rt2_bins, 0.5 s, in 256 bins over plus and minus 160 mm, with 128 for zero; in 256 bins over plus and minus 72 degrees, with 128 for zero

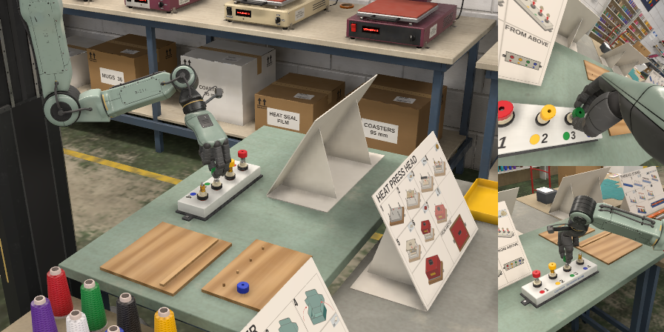R 460 198 98, 1 1 -100, 90 -43 0, 19, tips 19 37 148, 31 75 150, 8 76 150, -14 51 68. Base. Camera 1587 -1248 988, -52 74 -43, 82 57 -2

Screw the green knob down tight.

0 129 129 128 128 128 62 245 128 128 128 128 128 128 128 128 128 128 128 128 128 128 128
